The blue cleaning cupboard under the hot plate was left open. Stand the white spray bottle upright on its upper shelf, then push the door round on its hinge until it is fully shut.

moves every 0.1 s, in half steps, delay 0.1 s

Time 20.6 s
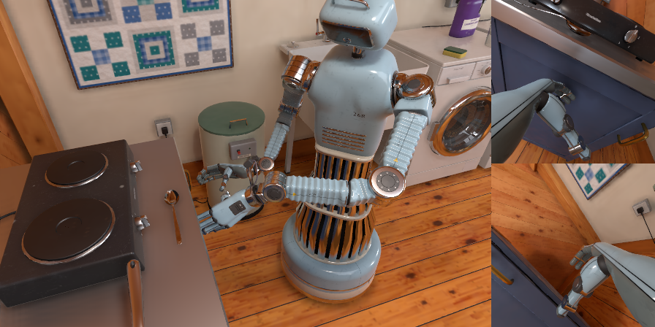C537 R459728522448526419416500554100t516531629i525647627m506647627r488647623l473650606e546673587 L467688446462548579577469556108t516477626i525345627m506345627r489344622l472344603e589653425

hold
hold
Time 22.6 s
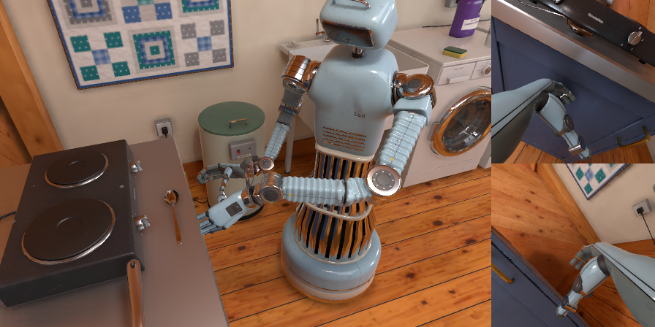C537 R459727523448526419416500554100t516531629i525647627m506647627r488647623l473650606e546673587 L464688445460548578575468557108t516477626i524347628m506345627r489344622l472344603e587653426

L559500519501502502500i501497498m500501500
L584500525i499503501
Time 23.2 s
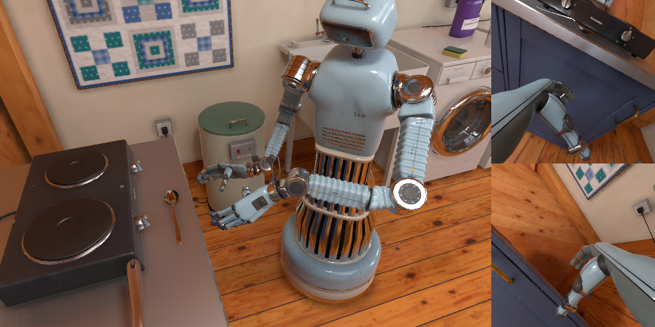C537 R459728522448526418416500554100t516531629i525647627m506647627r488647623l473650606e545673587 L485688451460548578576469558108t516477626i525344627m506344627r489344622l472344603e606662423

L524502509
hold
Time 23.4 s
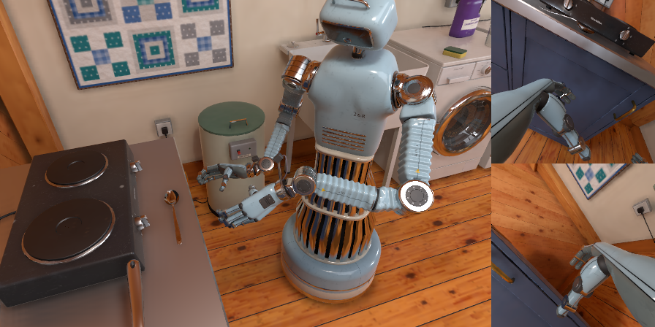C537 R459728522448526418416500554100t516531629i525647627m506647627r488647623l473650606e545673587 L489688453460548578576469557108t516477626i525345627m506344627r489344622l472344603e610663423

hold
hold
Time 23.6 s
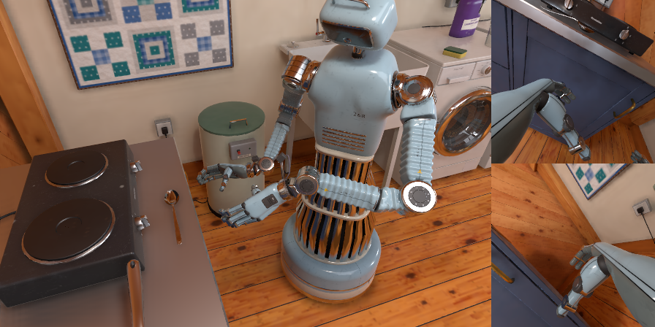C537 R459728522448526418416500554100t516531629i525647627m506647627r488647623l473650606e545673587 L490688453460548579576469557108t516477626i525345627m506344627r489344622l472344603e611663423

hold
hold
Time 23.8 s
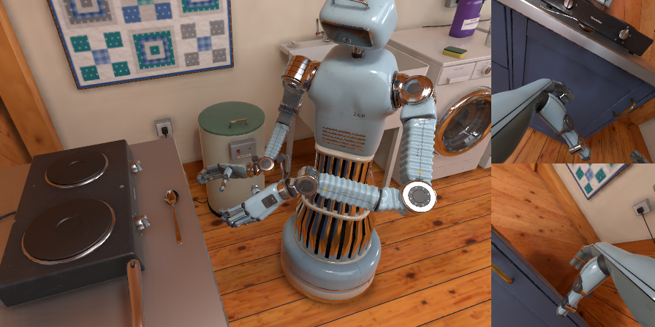C537 R459728522448526418416500554100t516531629i525647627m506647627r488647623l473650606e545673587 L490688453461547579576469557108t516477626i525345627m506344627r489344622l472344603e611663423

hold
hold
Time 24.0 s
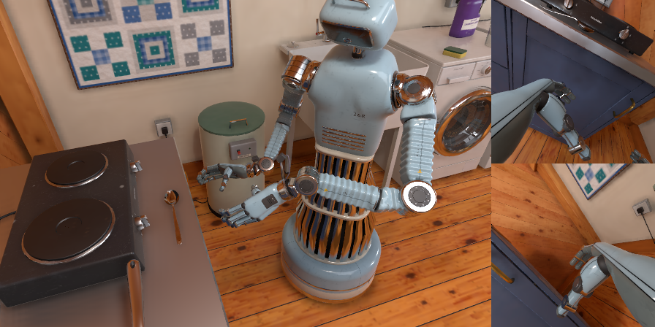C537 R459728522448526418416500554100t516531629i525647627m506647627r488647623l473650606e546673587 L490688453461547579576469557108t516477626i525345627m506344627r489344622l472344603e611663423

hold
hold
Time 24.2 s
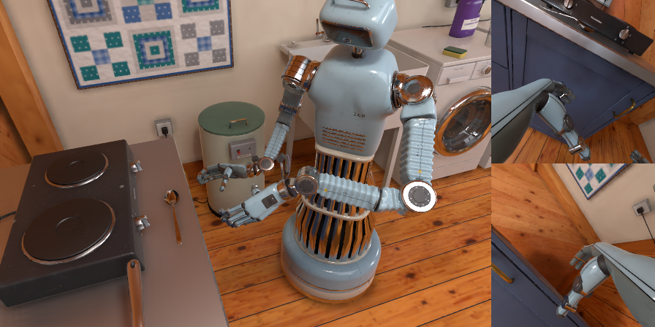C537 R459728522448526418416500554100t516531629i525647627m506647627r488647623l473650606e546673587 L490688453461547579576469557108t516477626i525345627m506344627r489344622l472344603e611663423

hold
hold
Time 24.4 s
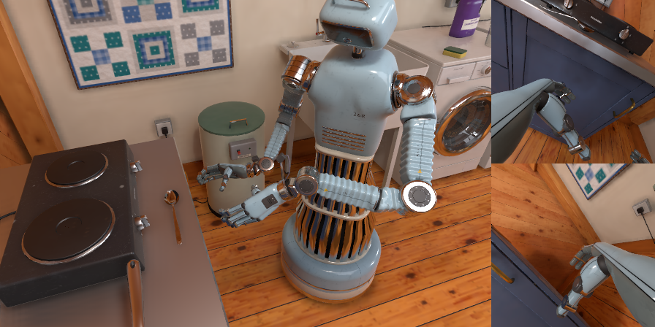C537 R459728522448526418416500554100t516531629i525647627m506647627r488647623l473650606e546673587 L490688453461547579576469557108t516477626i525345627m506344627r489344622l472344603e611663423

done
